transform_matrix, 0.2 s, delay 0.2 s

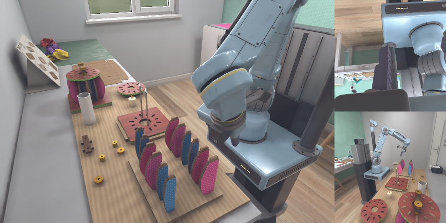R 369 209 227, -43 -10 -90, 22 -98 0, 60. Base. Camera 677 475 540, -38 -76 -53, -89 45 0
matrix: 0.878 0.218 -0.426 0.369 0.194 -0.976 -0.099 0.209 -0.437 0.004 -0.899 0.227; gripper: 0.060
base: 0.000 0.000 0.000

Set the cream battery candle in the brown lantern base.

matrix: 0.901 0.264 -0.344 0.421 0.247 -0.964 -0.094 0.119 -0.357 0.000 -0.934 0.227
